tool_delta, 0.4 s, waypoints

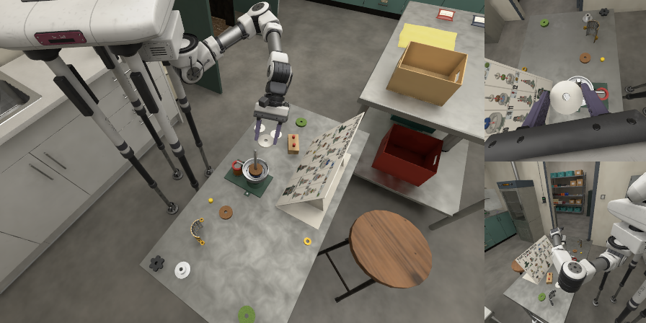R 54 643 511, -19 79 -59, -95 0 31, 57. Base. Camera 928, -4 84 54, 100 5 0

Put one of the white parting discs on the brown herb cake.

R518525521500500500492 B500500500
